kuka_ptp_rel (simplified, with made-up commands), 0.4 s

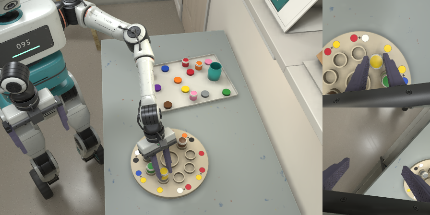R joints 116 25 -95 87 -67 97 -118, 466 -100 313, 0 0 -100, 0 100 0, 128. L joints 91 22 -111 55 -87 56 30, 690 193 77, 34 -4 -94, -11 -99 0, 35. Torso joints 377. Camera 1108 -157 1123, -49 39 -78, 62 79 1

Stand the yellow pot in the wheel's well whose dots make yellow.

L: PTP_REL {A1 -1.70, A2 -0.58, A3 -0.15, A4 -1.27, A5 -0.45, A6 -1.35, A7 -0.27}
L: GRIP(28.7)
